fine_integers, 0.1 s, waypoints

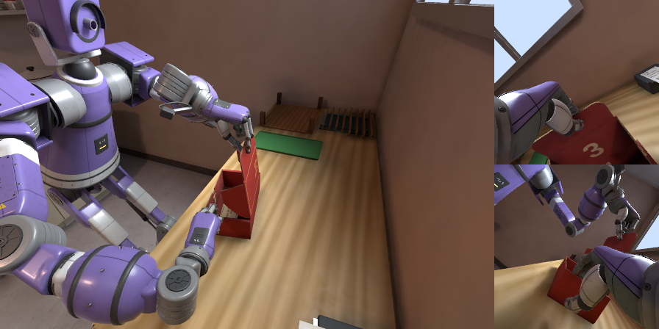R 518 -122 886, -12 63 -77, -16 75 64, 50, tips 15 14 125, 24 79 125, 6 80 125, -10 40 66. L 575 -1 1076, 34 7 -94, -92 -19 -34, 0, tips 16 -40 124, 19 -52 126, 6 -45 63, -10 -42 56. Base. Camera 756 -445 1372, -30 75 -59, 93 36 -2
51757,-12229,88620,2966,-28843,-10447,5015,1471,1439,12462,2381,7916,12525,648,7994,12504,-999,4022,6564,57491,-70,107553,-22090,18069,-3187,0,1633,-3962,12357,1912,-5202,12564,644,-4463,6287,-979,-4242,5592,0,0,0

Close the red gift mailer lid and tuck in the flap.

51742,-12333,87597,2759,-28991,-9940,3533,1481,1426,12461,2380,7903,12535,608,6041,12034,-1000,4022,6554,55535,-599,105654,-19526,16057,-5904,16,1762,-5125,11953,1936,-3795,11979,646,-4468,6284,-975,-4198,5622,6,54,-5
